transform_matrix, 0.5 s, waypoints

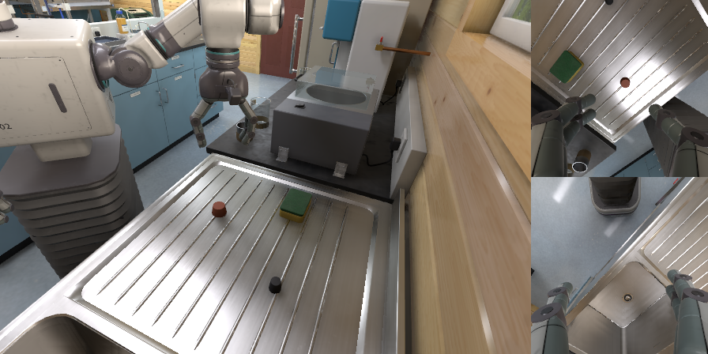R 565 14 1131, 0 0 -100, 0 100 0, 126, tips 0 -75 146, 12 74 147, -12 74 147. L 435 434 1121, -1 0 -100, -5 -100 0, 74, tips 0 50 146, 12 -41 147, -12 -41 147. Camera 934 311 1396, -74 33 -59, 37 93 5
right matrix: -1.000 0.000 -0.002 0.565 0.000 1.000 -0.002 0.014 0.002 -0.002 -1.000 1.131; gripper: 0.126; thumb: 0.000 -0.075 0.146; index: 0.012 0.074 0.147; middle: -0.012 0.074 0.147
left matrix: 0.999 -0.045 -0.011 0.435 -0.046 -0.999 -0.002 0.434 -0.011 0.002 -1.000 1.121; gripper: 0.074; thumb: 0.000 0.050 0.146; index: 0.012 -0.041 0.147; middle: -0.012 -0.041 0.147

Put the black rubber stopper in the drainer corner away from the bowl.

right matrix: -1.000 0.000 -0.002 0.565 0.000 1.000 -0.001 0.014 0.002 -0.001 -1.000 1.131
left matrix: 0.997 -0.081 -0.002 0.547 -0.081 -0.997 -0.004 0.447 -0.001 0.004 -1.000 1.073; gripper: 0.051; thumb: 0.000 0.036 0.146; index: 0.012 -0.034 0.147; middle: -0.012 -0.034 0.147
